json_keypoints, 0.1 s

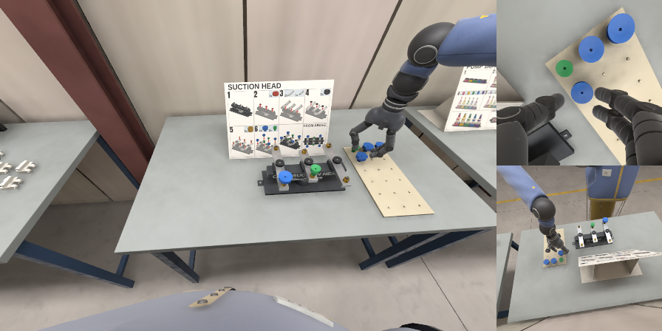R 719 -367 78, -1 0 -100, -42 -91 0, 44, tips 0 -34 176, 15 32 178, -15 32 178. Base. Camera 134 5 577, 65 11 -76, 16 -99 -1
{"arm": {"points": [720.4, -366.9, 198.3, 732.7, -337.9, 78.2, 705.8, -395.7, 78.4], "thumb": [0.0, -34.0, 176.5], "index": [15.2, 32.4, 177.7], "middle": [-15.2, 32.1, 177.5]}, "base": [0.0, 0.0, 0.000]}

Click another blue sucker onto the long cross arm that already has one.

{"arm": {"points": [721.1, -368.5, 188.2, 734.6, -340.1, 68.1, 707.6, -398.2, 68.4], "thumb": [0.0, -34.7, 175.7], "index": [15.2, 32.8, 177.6], "middle": [-15.2, 32.8, 177.5]}}
